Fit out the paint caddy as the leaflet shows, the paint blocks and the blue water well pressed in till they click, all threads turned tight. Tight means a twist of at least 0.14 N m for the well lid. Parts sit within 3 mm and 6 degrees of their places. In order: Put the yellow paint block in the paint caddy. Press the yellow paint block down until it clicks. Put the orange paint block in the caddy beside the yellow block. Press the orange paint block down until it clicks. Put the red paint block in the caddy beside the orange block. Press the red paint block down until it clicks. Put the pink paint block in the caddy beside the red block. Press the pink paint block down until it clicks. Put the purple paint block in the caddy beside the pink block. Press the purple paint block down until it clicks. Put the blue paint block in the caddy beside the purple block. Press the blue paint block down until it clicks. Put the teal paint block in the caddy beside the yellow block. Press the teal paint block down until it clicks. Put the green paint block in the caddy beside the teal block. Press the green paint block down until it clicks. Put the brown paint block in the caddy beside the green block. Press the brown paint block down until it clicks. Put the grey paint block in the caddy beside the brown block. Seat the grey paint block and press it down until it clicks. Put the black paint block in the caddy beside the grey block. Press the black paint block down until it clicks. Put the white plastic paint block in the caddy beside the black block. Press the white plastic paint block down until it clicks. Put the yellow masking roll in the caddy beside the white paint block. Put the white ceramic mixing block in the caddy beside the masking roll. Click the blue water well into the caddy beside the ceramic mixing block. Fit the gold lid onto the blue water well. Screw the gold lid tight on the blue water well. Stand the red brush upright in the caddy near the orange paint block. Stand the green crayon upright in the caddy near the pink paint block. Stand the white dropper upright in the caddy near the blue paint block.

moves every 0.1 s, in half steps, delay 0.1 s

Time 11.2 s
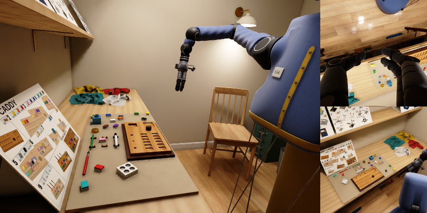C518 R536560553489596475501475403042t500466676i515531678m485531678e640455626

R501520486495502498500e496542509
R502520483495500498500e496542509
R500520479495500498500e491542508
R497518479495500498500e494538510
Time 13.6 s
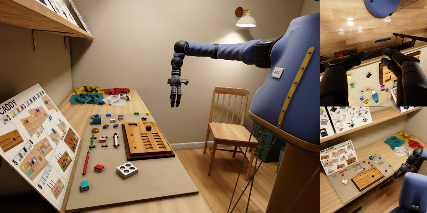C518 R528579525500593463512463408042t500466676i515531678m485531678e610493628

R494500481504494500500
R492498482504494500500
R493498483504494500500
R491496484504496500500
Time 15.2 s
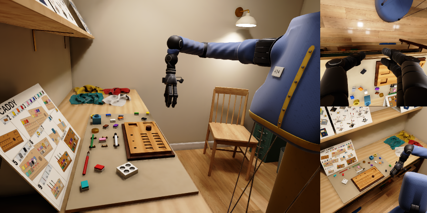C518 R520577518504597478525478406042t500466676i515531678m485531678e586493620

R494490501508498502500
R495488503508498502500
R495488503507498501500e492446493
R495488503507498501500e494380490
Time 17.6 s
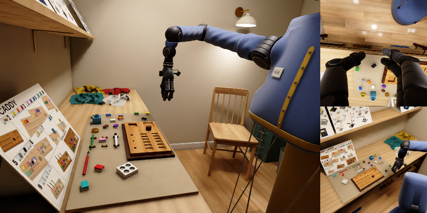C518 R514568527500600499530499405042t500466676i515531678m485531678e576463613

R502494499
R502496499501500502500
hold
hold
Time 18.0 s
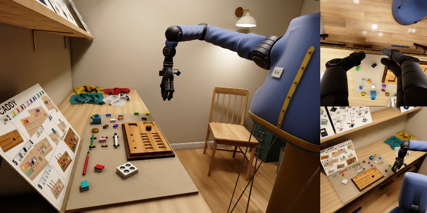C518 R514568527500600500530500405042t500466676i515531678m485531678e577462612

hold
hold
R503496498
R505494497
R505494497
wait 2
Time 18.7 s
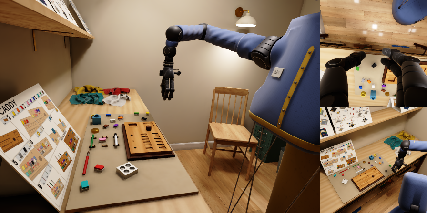C518 R514567527500600500530500405042t500466676i515531678m485531678e577462612

R498484501
R488474507
R459480525502500499500
R427494546e486496492
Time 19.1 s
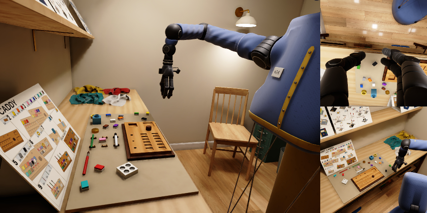C518 R512564529500600500530500405043t500466676i515532678m485532678e577461613

R409508558e483496491
R410522557
R436548541
R469572522
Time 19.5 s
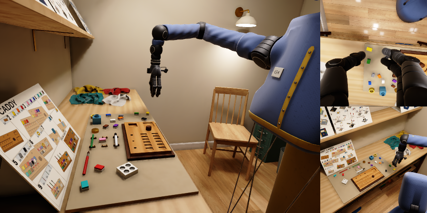C518 R492570541502600500530499405043t500466676i515532678m485532678e571461609

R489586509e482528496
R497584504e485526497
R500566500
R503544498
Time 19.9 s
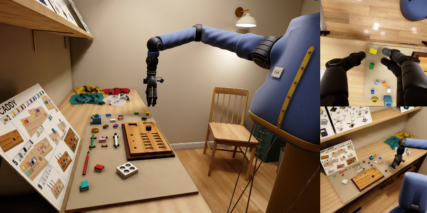C518 R491586543501600501530500405043t500466676i515532678m485532678e568465608

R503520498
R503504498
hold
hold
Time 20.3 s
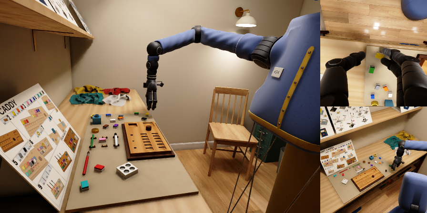C518 R491590542500600500530500405043t500466676i515532678m485532678e567467608

hold
R500496484500496500500
R498496467500490500500e480506488
R492498445500484500500e462512478
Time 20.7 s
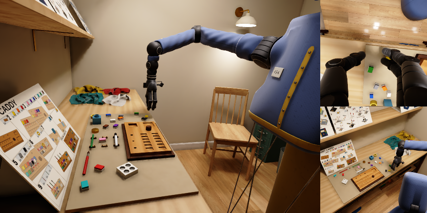C518 R490590539500600500533500406043t500466676i515532678m485532678e565467607

R491500431500482500500
R493508442500486500500
R498514467500492500500
R500510488
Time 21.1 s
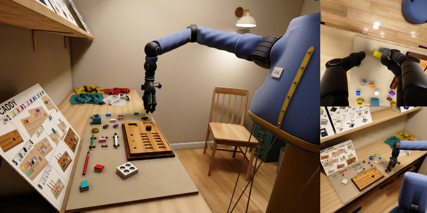C518 R488592529501600501542500409043t500466676i515532678m485532678e558467602

hold
hold
R503496498500492500500
R503494496500480500500
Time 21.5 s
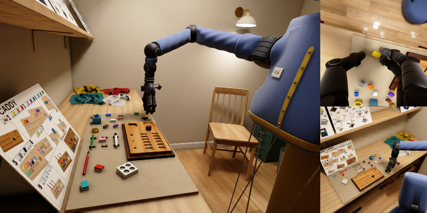C518 R488593528501600500543500410043t500466676i515532678m485532678e557468601

R501494497500462500500
R501494497500448500500e499494498
R500496496500438500500
R500496496501436502500
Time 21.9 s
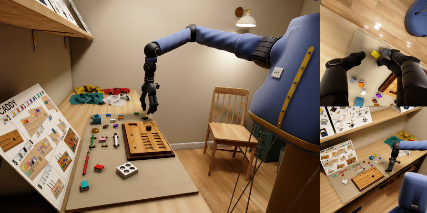C518 R488592528501600500568500427043t500466676i515532678m485532678e556467601

R500498496501436502500e499496498
R501496497500434500500
R500496496500434500500e501518506
R500498496500436500500
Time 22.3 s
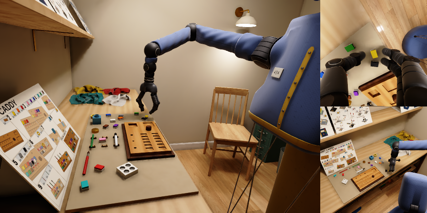C518 R487592527500600501596500473043t500466676i515532678m485532678e556466601

R501498497500436500500
R500496496500434500500
R502496495500436500500
R500496496500436500500e498494497
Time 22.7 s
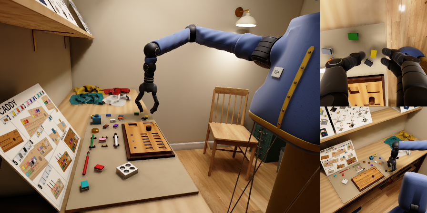C518 R487592527500600500599500515043t500466676i515532678m485532678e556467601

R501498497500436500500
R500496496500434500500
R500496496500434500500e495494496
R500496496500434500500e499508503
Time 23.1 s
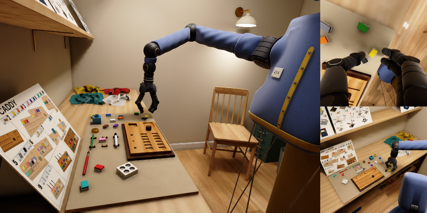C518 R487592526500600500581500559043t500466676i515532678m485532678e555466600

R500496496500436500500e502522508
R501498497500434500500
R500498496501434502500
R500498496501436502500
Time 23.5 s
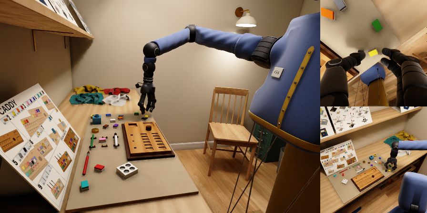C518 R486592526500600500543500590043t500466676i515532678m485532678e555467600

R500496496500436500500e499494498
R500496496500436500500
R500496496500438500500
R503498496500442500500e499494498
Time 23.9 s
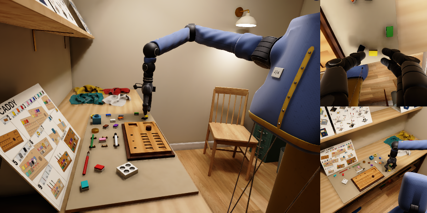C518 R486592525500600500492500600043t500466676i515532678m485532678e554466599

R501498497500456500500
R501498497500472500500
R501500497500486500500
hold
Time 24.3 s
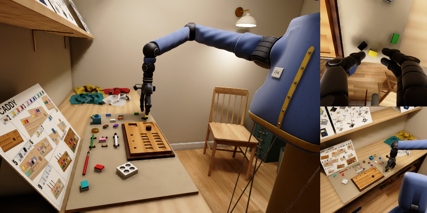C518 R485593525500600500469500595043t500466676i515532678m485532678e553465598

hold
hold
R504484500t500505500i500495500m500495500
R504474503
R505478509t500505500i500495500m500495500
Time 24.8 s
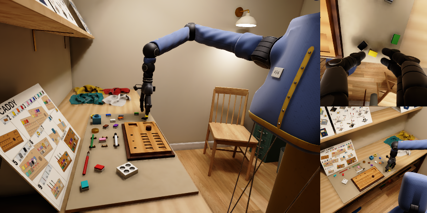C518 R486592525500600500469500595041t500467676i515531678m485531678e554465599

R508492514
R506498510t500507498i500494498m500494498
Rt500502500i500498500m500498500
R502496499t500499500i500501500m500501500
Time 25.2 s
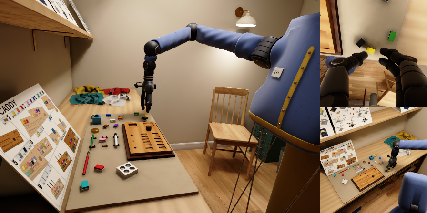C518 R486590528500600500469500595029t500473676i515525678m485525678e556465601

Ri500502501m500502501
hold
hold
R503502501503500501500
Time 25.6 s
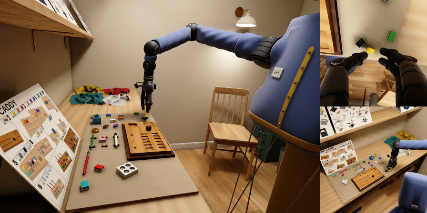C518 R486590528500600500469500595030t500473676i515525678m485525678e557465601

R501508502505500502500
R500518504509500504500
R499524507512500505500
R501524506511500503500
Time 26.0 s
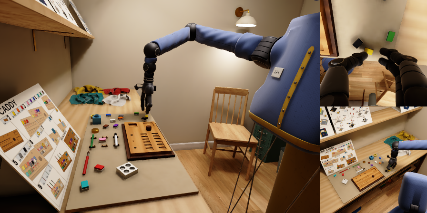C518 R486593529498600504469495595030t500473676i515525678m485525678e555465599

R502520503508500502500
R501516502
R502512499t500500501
R503512501
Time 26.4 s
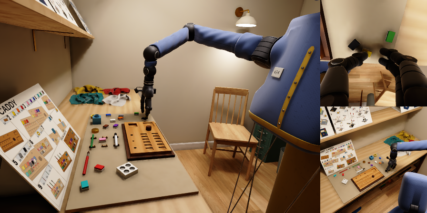C518 R486597530497600509469491595029t500474675i515525678m485525678e552466597

R501512502503500501500
hold
Rt500498502
R502510503t500497502
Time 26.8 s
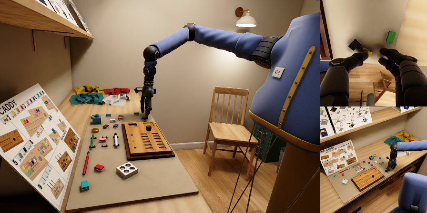C518 R486597529497600508468491594028t500474675i515525678m485525678e552466597

R502504503t500497503
R502500503
R502500508
R504500516
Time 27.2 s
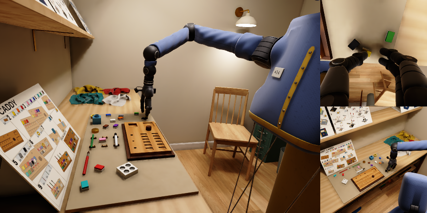C518 R486596530497600508469491595031t500472677i515525678m485525678e552466598

R507502521
R506504524t500501500
R506504522t500502499
R505502520
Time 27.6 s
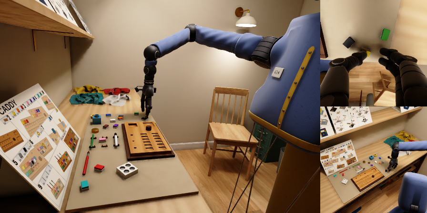C518 R486596534497600508469491595032t500470678i515525678m485525678e555467600

R505496513
R503488505t500502499
R502482499
R503480496
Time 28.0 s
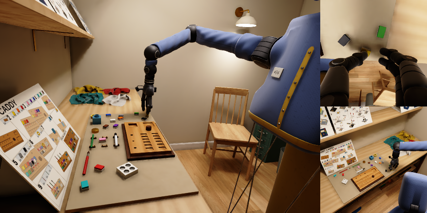C518 R486595537497600509469490595030t500473677i515525678m485525678e557467601

R503486498
hold
hold
hold
R503488496
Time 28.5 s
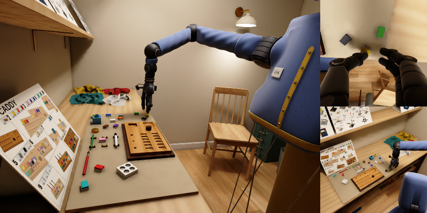C518 R486593537497599509469490594029t500473677i515525678m485525678e557466602

R503480494496500500500t500496500i500504500m500504500
R505480481486502496500t500493500i500507500m500507500
R507488468483504494500i500506500m500506500
R506496469488504495500
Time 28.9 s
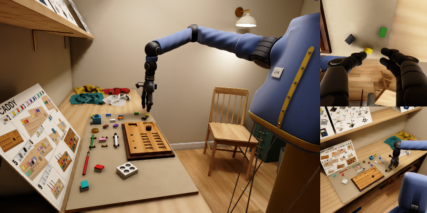C518 R487590533499600502470498595041t500468677i515531678m485531678e559467603

R503504477495502498500
R504502486
hold
hold
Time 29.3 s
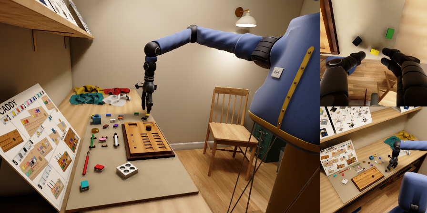C518 R487591530500600500471500596043t500467677i515532678m485532678e558467603

hold
R500506500
R497514499
R497526499
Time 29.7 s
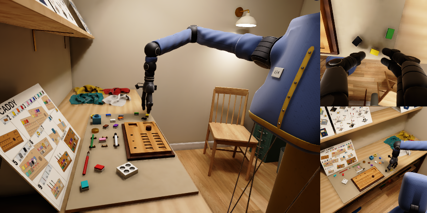C518 R487592530500600500471500596043t500467677i515532678m485532678e558468603

R497532499
R500530500
R500520500
hold
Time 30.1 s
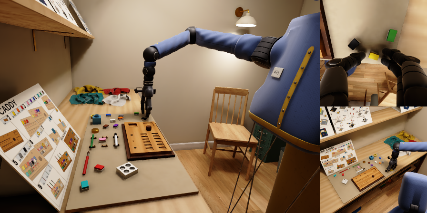C518 R486599530500600500471500596043t500467677i515532678m485532678e556470602

R503500498
hold
Rt500508500i500491500m500491500
Rt500502500i500498500m500498500
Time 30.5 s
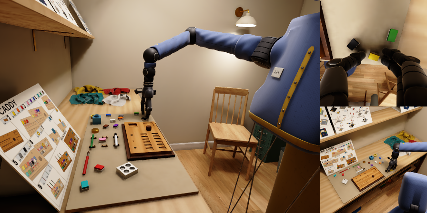C518 R487600530500600500471500596042t500467677i515532678m485532678e556471602

Rt500505499i500496499m500496499
Rt500505500i500495500m500495500
Rt500504500i500495500m500495500
Rt500504500i500496500m500496500
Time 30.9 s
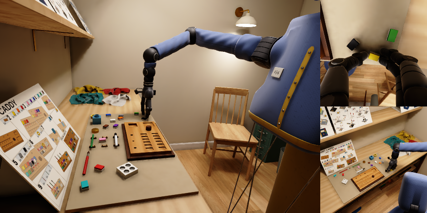C518 R486600530500600500471500596027t500475676i515524678m485524678e556471602

hold
Rt500505499i500497499m500496499
Rt500507498i500495498m500494498
hold
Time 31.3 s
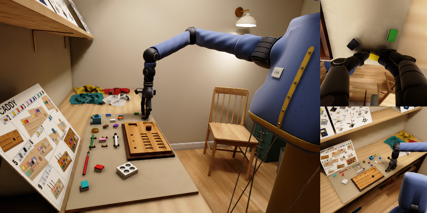C518 R486600530500600500471500596023t500477676i515522677m485523678e556471602

Rt500506498i500496499m500493498
R502498499
hold
hold
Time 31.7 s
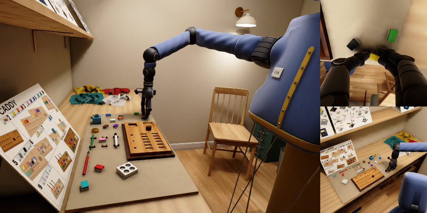C518 R486600531500600500471500596020t500478676i515517676m485523678e556471602

R502484499t500505499i500500501
R502466495t500504499i500501501
R504440479500506500500m500494498
R506424458500514500500t500503499i500501500m500495499
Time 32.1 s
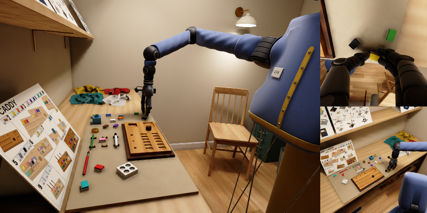C518 R486596530500600500471500596020t500478676i515517677m485523678e557470602

R509440422500524500500t500502499i500502500m500496499
R512468390502534499500
R513490376501542497500t500501499m500496499e427484435
R512496374499542498500t500502499m500495498e427488431
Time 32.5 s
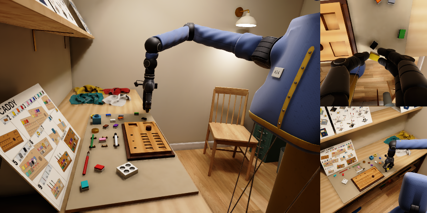C518 R488586509500600500496500600022t500477676i515519677m485524678e546464592

R514496373498542501500t500504499i500499500m500494498e429490427
R516496374498542501500t500506498i500498499m500493498e431492422
R516496374500542500500t500507498i500497499
R515496372502542499500
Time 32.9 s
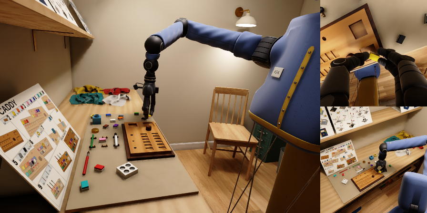C518 R491585486499600500523500597020t500478676i515518676m485523678e535462580

R513498371504542500500i500499500e426498392
R513498371507542501500t500504499e427494378
R515496370507542501500i500501500m500494498e432496366
R515496370507542501500t500503499e439502367
